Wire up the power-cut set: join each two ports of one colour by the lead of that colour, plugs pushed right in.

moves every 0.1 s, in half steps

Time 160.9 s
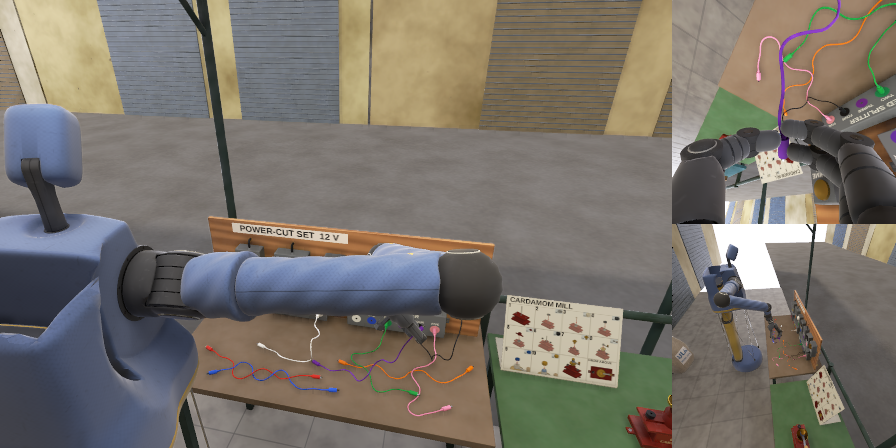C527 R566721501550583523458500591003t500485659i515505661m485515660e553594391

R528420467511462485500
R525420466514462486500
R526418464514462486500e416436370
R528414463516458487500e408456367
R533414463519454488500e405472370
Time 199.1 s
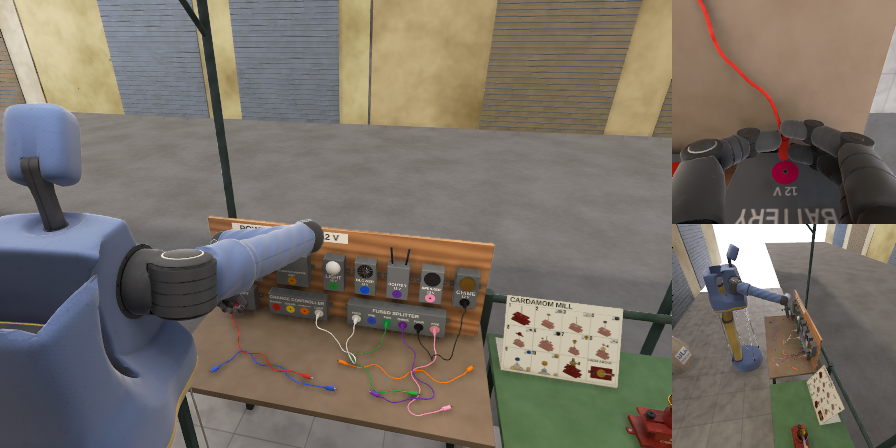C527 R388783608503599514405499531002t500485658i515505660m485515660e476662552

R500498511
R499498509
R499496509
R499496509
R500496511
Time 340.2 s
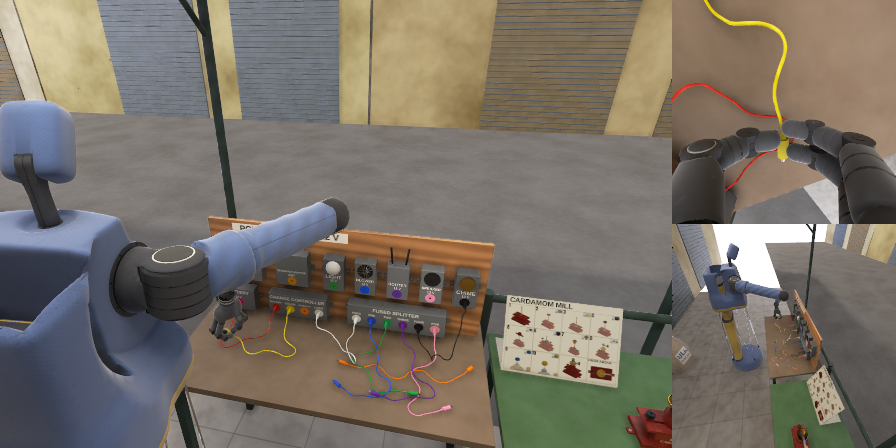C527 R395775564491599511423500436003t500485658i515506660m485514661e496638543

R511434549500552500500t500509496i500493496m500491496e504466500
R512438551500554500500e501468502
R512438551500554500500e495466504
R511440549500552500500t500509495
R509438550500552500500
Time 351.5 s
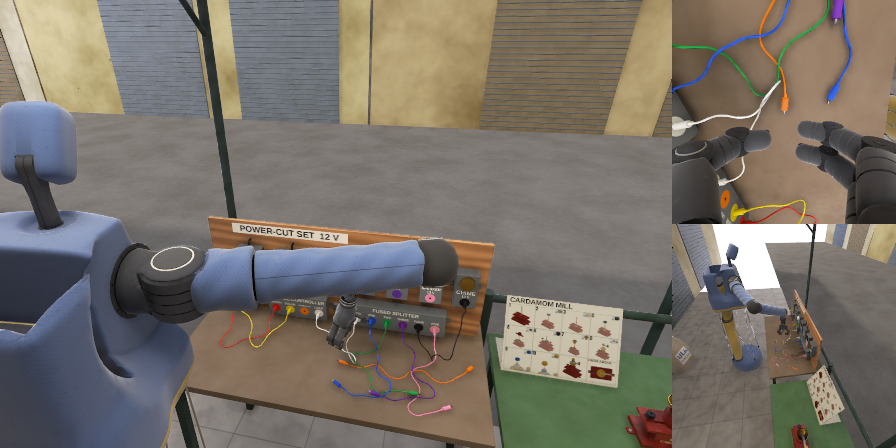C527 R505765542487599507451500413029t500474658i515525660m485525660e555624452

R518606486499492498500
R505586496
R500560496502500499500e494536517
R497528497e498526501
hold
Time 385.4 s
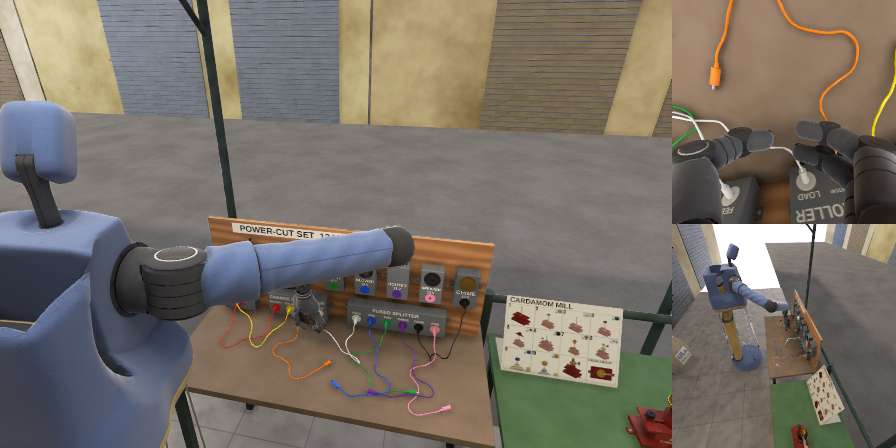C527 R475775569508599511418500557023t500476658i515522660m485522660e540639494

R540506396500544500500t500498500i500502500m500503500
R540508396500542500500t500499500i500501500m500501500
R536522402498538501500t500497500i500502500m500503500
R529542417500534500500i500502500m500502500
R519554445500522500500
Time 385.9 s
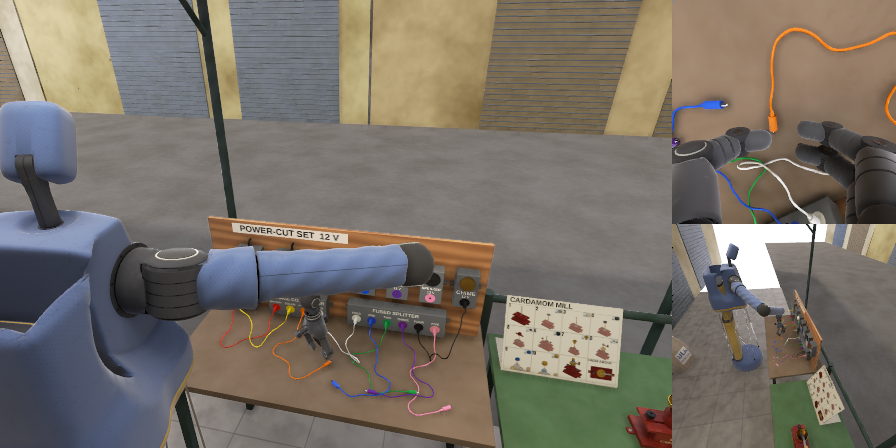C527 R486781540511599508448499585029t500473658i515525660m485525660e549641474

R507550475499510498500e499520496
R500534494e496510510
R497512499500500500500
hold
hold
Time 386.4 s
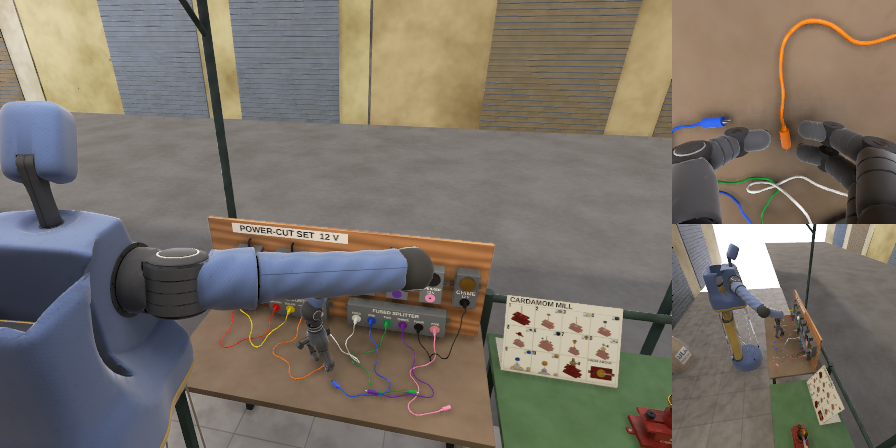C527 R488789537512599507452500588030t500473658i515525660m485526660e548643474

hold
hold
hold
hold
hold
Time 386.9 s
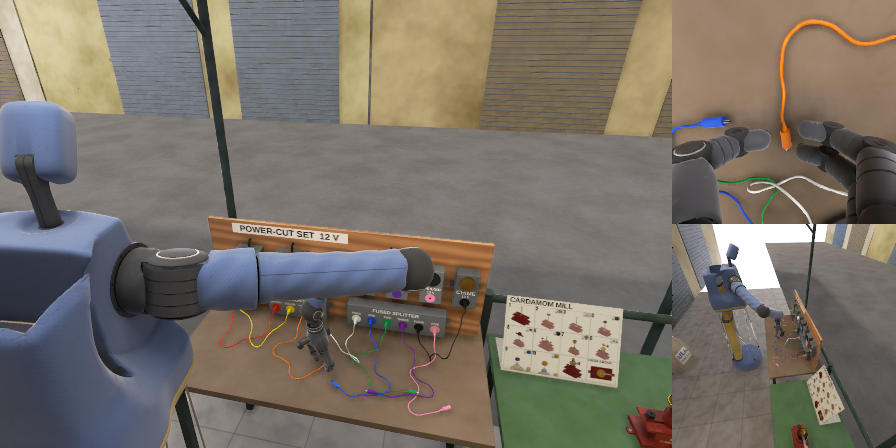C527 R488789537512599507452500588030t500473658i515525660m485526660e548643474

R497496499
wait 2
R498496501t500501500m500499500
R507498506500496500500
R515500511500490500500m500499500
R525502520500486500500t500503500i500498500
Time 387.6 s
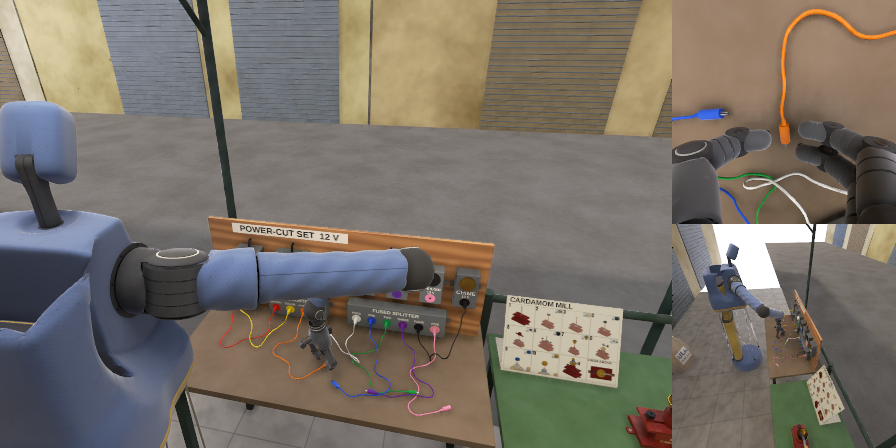C527 R490789538512599507449500586029t500474658i515525660m485525660e548643473

R530502527499482498500t500502500m500498500
R529504525499482498500i500498499m500498499
R526506522500484500500t500499500i500500501m500500501
R516508513500490500500t500501499i500498499m500498499
R507510506t500504499i500496499m500497499
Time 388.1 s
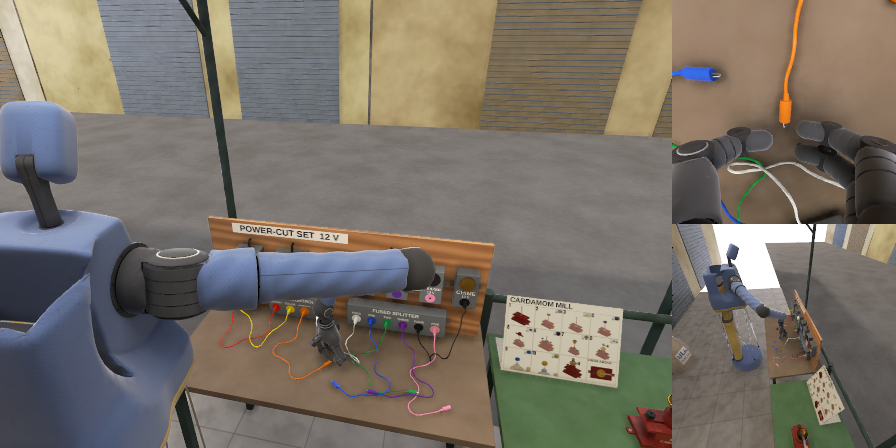C527 R497791545511599508437501578025t500476658i515523660m485523660e549643473

R500506500t500500501i500499500m500499500
Ri500501501m500501501
hold
hold
hold
R497500499
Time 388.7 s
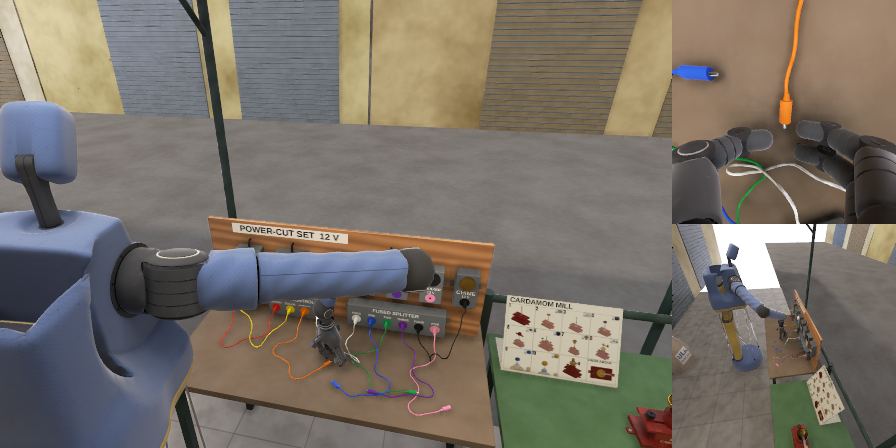C527 R497792545511599508437501578025t500476659i515523660m485523660e548643473

R497504499
R497506499
R499508498
R499508498
R497508499
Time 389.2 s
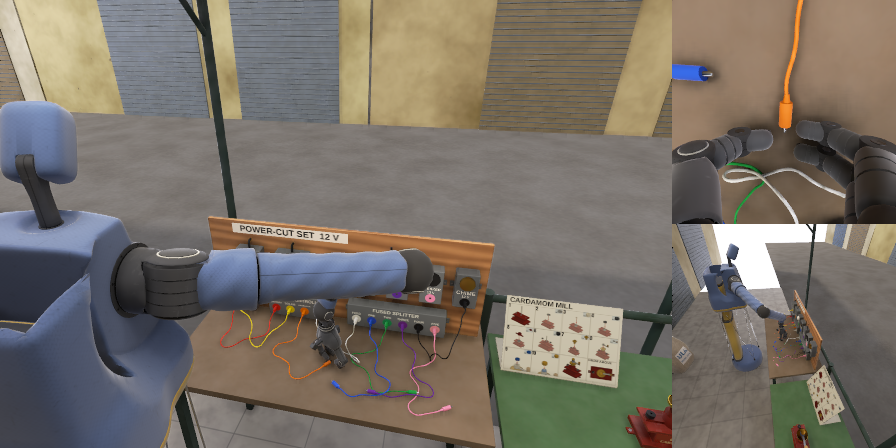C527 R498795545511599508437501578025t500476659i515523660m485523660e548644474

R497506499
R499496498
R499494496
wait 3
Ri500501501
hold
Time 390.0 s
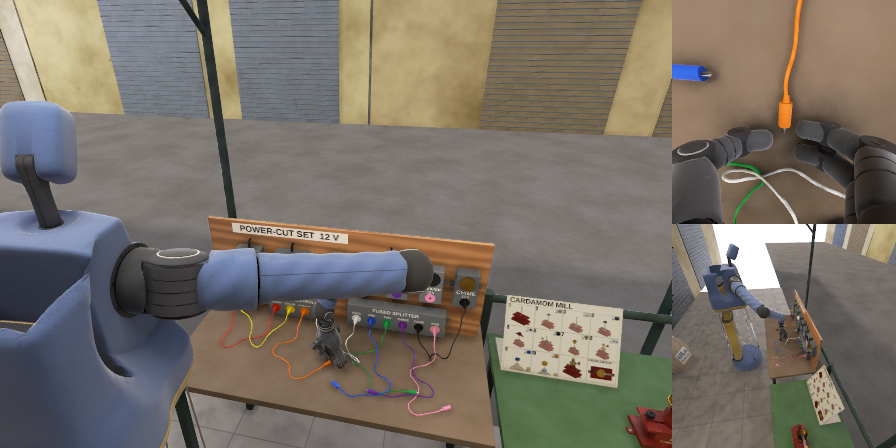C527 R497795545511599508437500578025t500476659i515523660m485523660e548645474

R493498494
R487498490
R483498485
R480498482
R477498481i500502501
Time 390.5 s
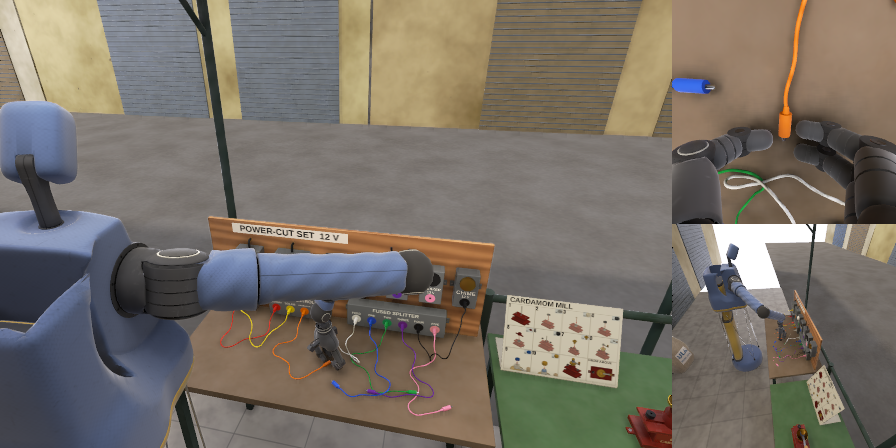C527 R495795542511599508437500578025t500475659i515523660m485523660e548645473

R477498481502498499500
R478498483
R480498482500500500500
R481498486
R487498490
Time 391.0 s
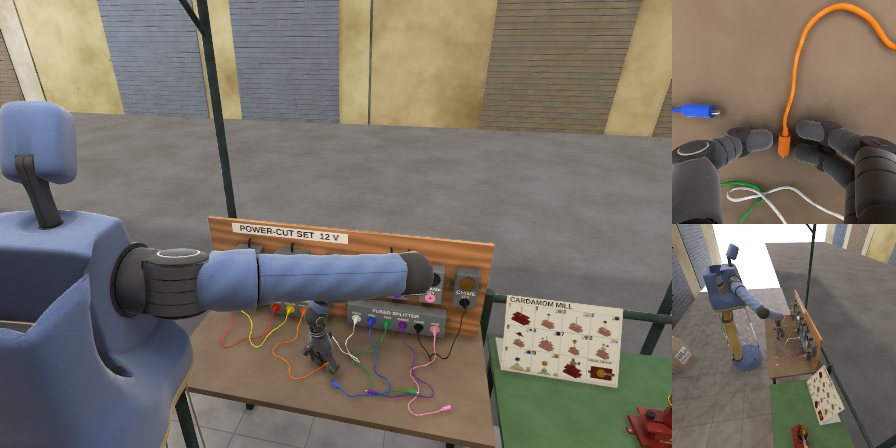C527 R490795538511599509437500577025t500475659i515524660m485523660e548646473

hold
R497498497
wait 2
Rt500505500i500496501m500495500
Ri500495500
Rt500505500i500495500m500495500
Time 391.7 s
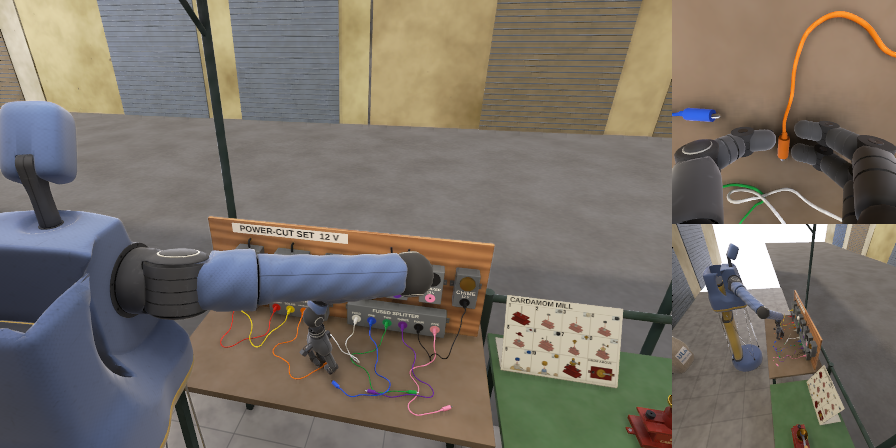C527 R489795537511599509437500578018t500480659i515520660m485519660e548646473

Rt500503500i500495500m500495500
Rt500503500i500495500m500495500
Rt500503500i500495500m500495500
Rt500504500i500495500m500495500
Rt500501500i500495500m500498500
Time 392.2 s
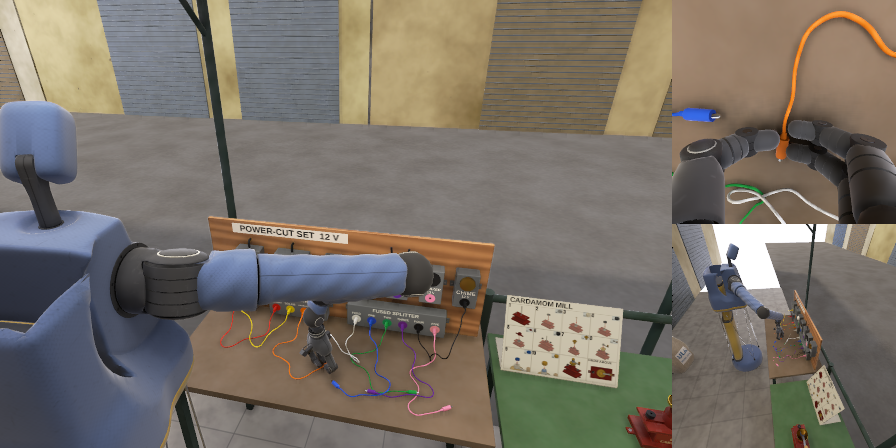C527 R489795537511599509437500577007t500484659i515513660m485513661e548646473

Rt500498499i500495500m500500499
Ri500495500
Ri500495500
Ri500495500
Ri500495500
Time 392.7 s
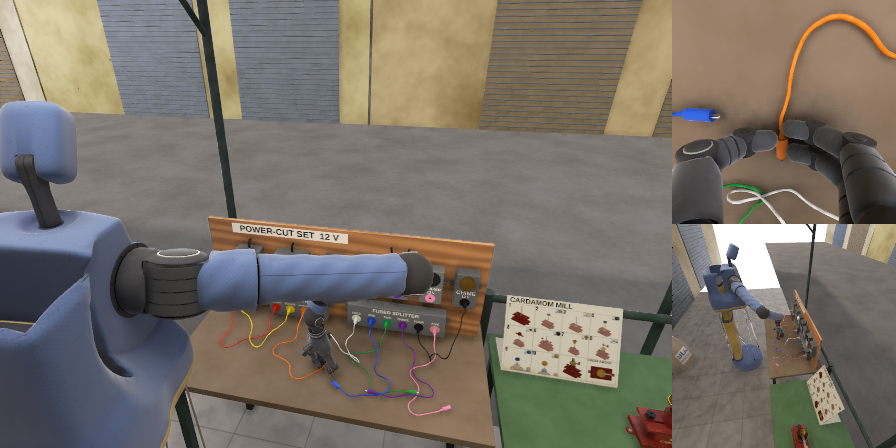C527 R489795537511599509437500577006t500481658i515506660m485514660e548646473

Rt500502500i500500499
Rt500505498i500499498m500497499
Ri500499498
Rt500505499i500497499
Rt500504499m500496499
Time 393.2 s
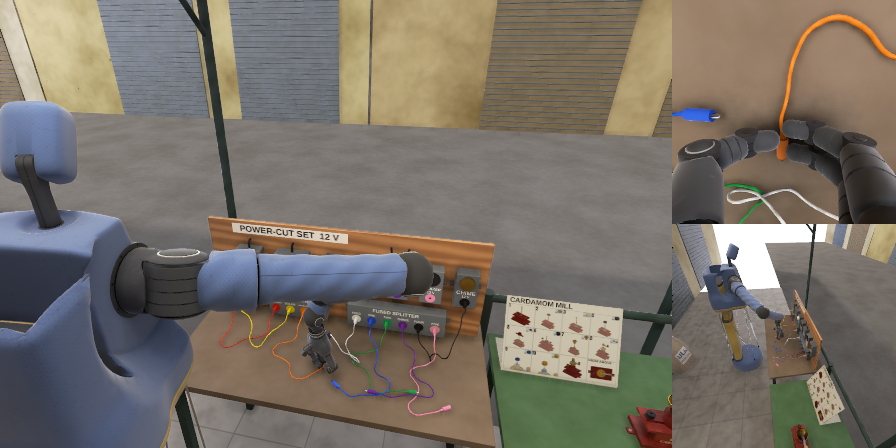C527 R489795537511599509437500577004t500484658i515507660m485513660e548646473

Rt500505498i500496498m500496498
Rt500505498i500495498m500495498
Rt500506497i500495497m500494497
Ri500494497
Rt500507497
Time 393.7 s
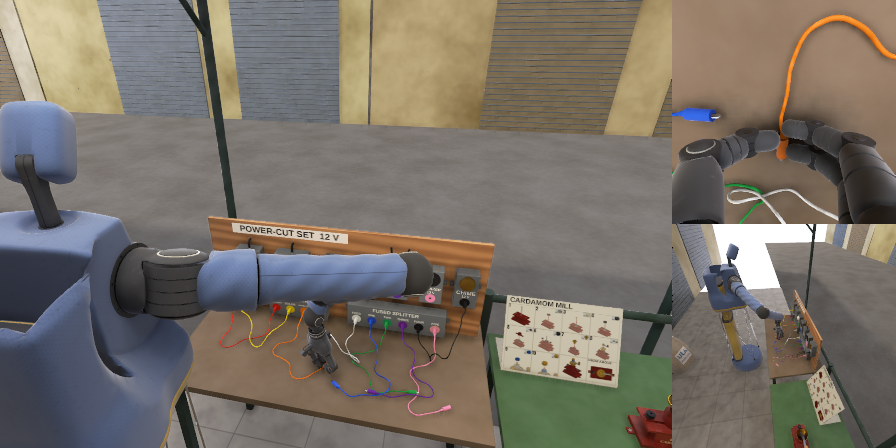C527 R489795537511599509437500577003t500484658i515506660m485513660e548646473

Rm500493497
Ri500494497
Rt500508497
Rt500508496i500493496
Rm500492496
Rt500509495
R497492499
R497470499
R494442502500498500500e510472487
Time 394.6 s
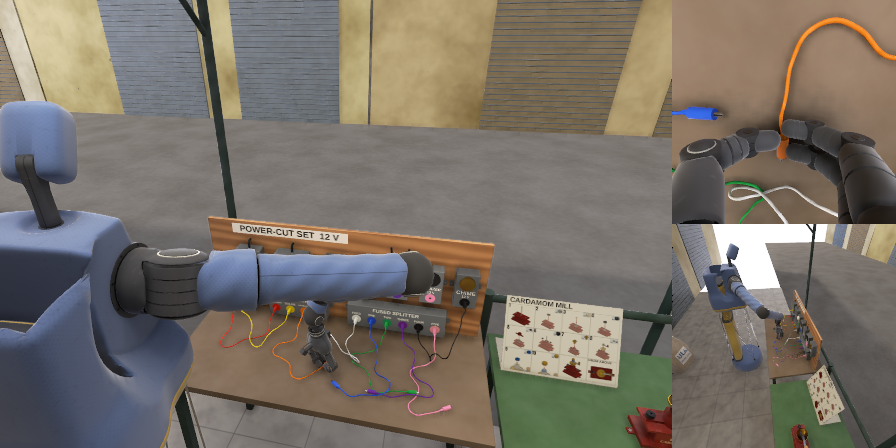C527 R489793537511599509437500577003t500484658i515506660m485513661e548645472

R481414516500492500500e506464500
R464402534498486501500e498468518
R445412552496478501500e488474546
R432428566496472501500e476480570
R425436575496470501500e470482581
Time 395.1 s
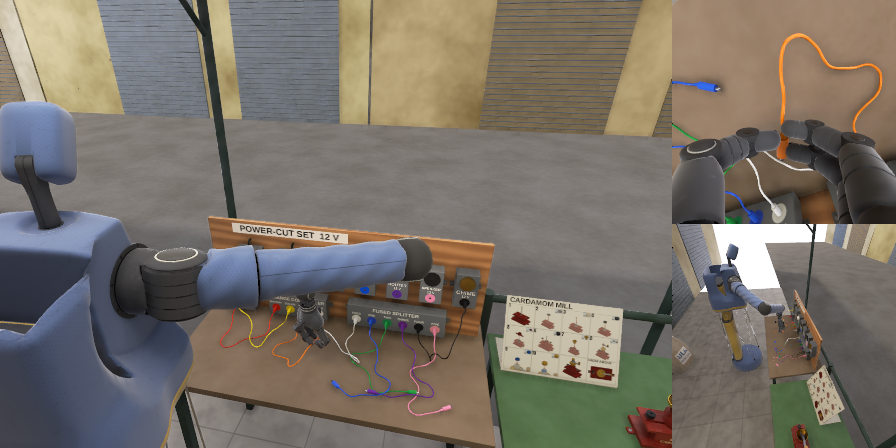C527 R478771548508599510425500566003t500484658i515506660m485513661e547637480

R425440575496470501500
R425442575496468501500
R425444575494468502500
R425446575496468501500e451478586
R427450576496470501500
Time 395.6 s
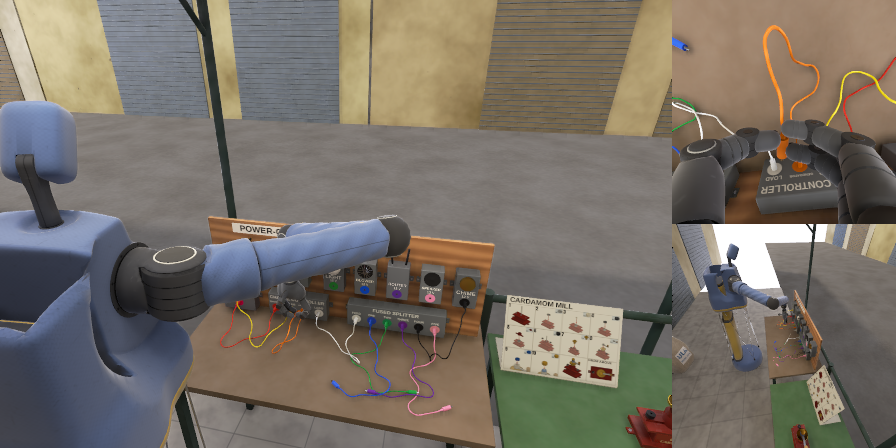C527 R458756569504600507409500542003t500484658i515506660m485513661e536632503

R445456573498474501500
R465466568498480501500
R482476557498484501500
R493480548500488500500
R500484543502492499500
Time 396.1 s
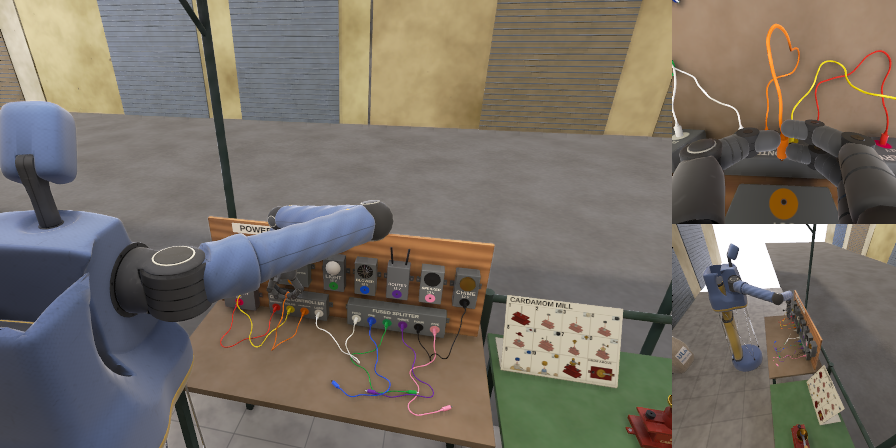C527 R450749586502600506403500524003t500484658i515506660m485513661e526628516

R501486536502494499500e487492516
R500492522e493492509
R498494505500498500500
hold
hold
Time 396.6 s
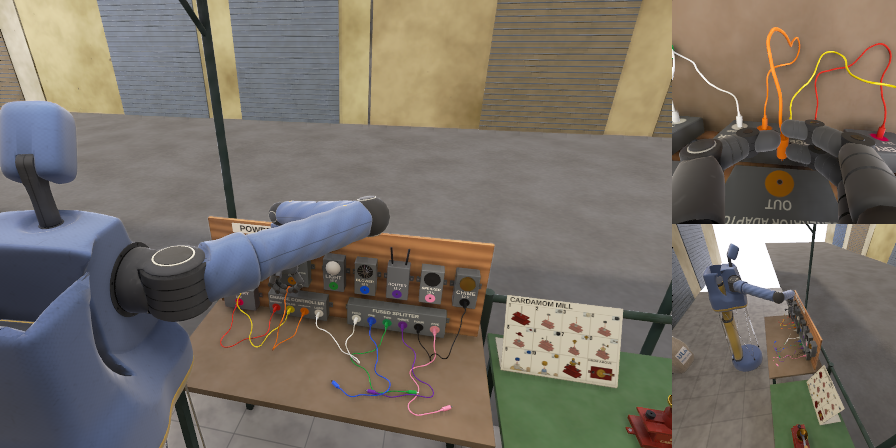C527 R450747592501600506402500521003t500484658i515506660m485513661e525627519

hold
R497498499
hold
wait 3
R499498496
hold
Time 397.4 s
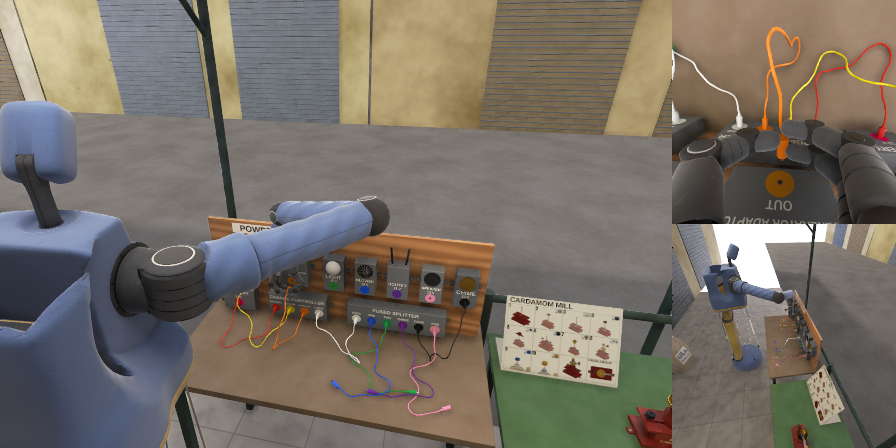C527 R450747592501600506402500521003t500484658i515506660m485513661e525627519

hold
hold
R497496499502500499500
R499494503
R499492507504502499500
R499492509506502498500
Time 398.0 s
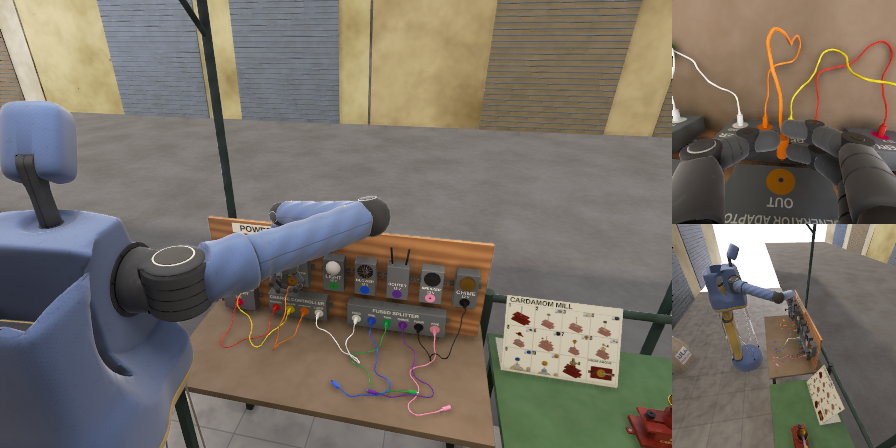C527 R451747592502600507402500521003t500484658i515506660m485513661e525627519

R499494507506500498500
R499494507506500500500
R499494507
R501494508504502499500
R499494509504502499500
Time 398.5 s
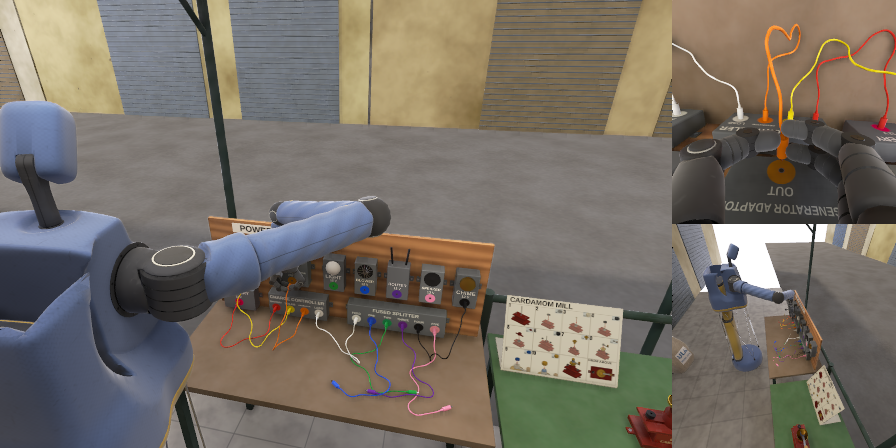C527 R451746595503599512403500523003t500484658i515506660m485513661e525627518

R499494509504500499500
R499496509
R499496509
R499496509
R501496508
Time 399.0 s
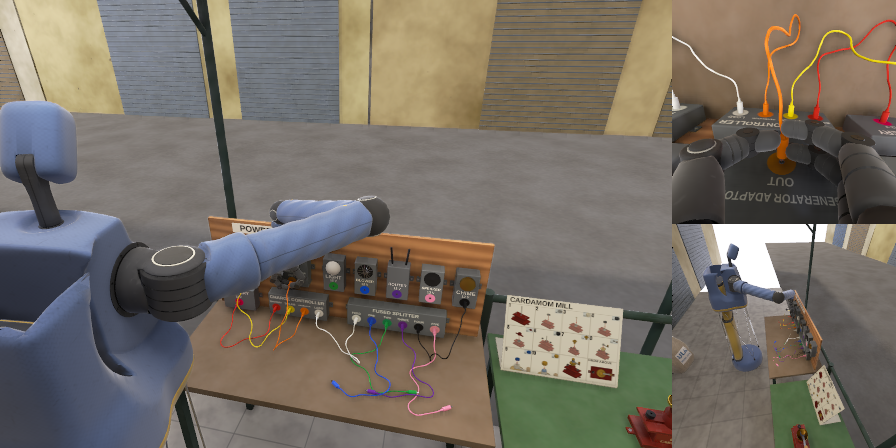C527 R452746598503599513403500523003t500484658i515506660m485513661e524626519

R501496508
R497496497
hold
R498500494
hold
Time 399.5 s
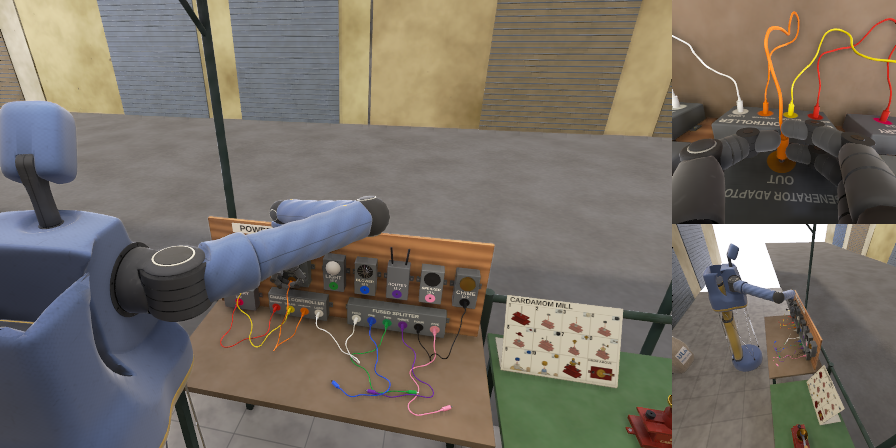C527 R452746599503599513403500523003t500485658i515506660m485513661e524627519

hold
hold
Rt500510495i500492496m500491496
R499496498500502500500t500514492i500488493m500487493
R500496500t500515491i500487492m500486493
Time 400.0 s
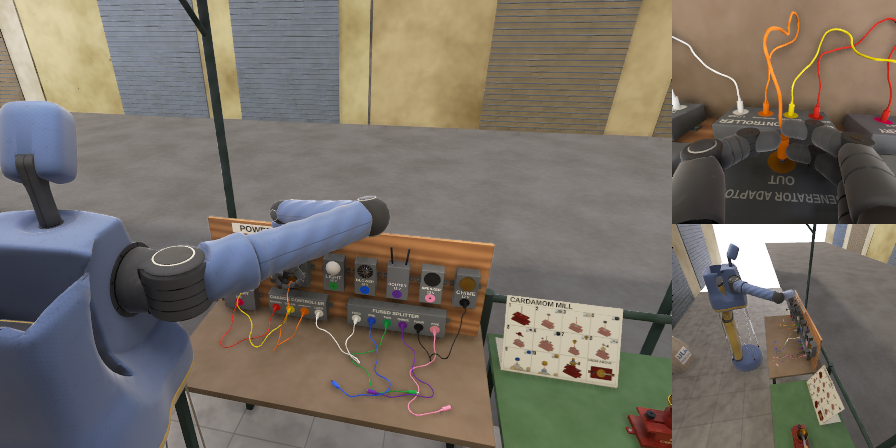C527 R452746599503599513403500523002t500485659i515505661m485513661e525627519

R501496504
R501498508t500515491m500485492
R503498512i500487492
R503498512
R503498514
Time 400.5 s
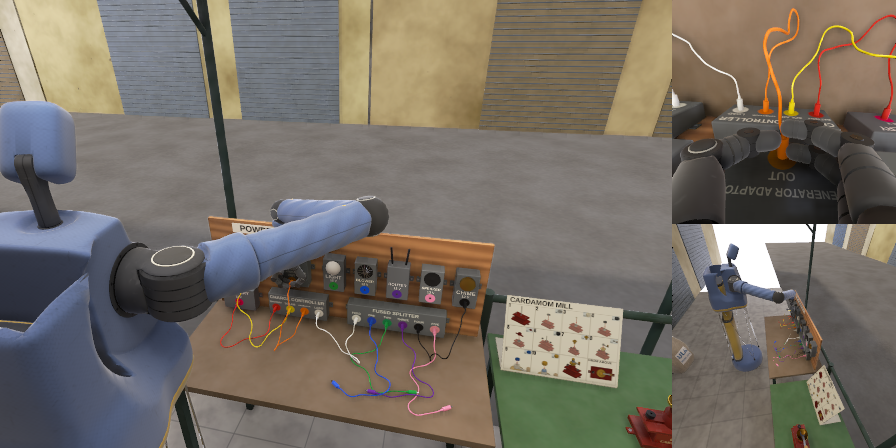C527 R452746600503599513403500523002t500485659i515505660m485514661e524627519

R503498514
R503496514
R505498517
R498498501500500500500
hold
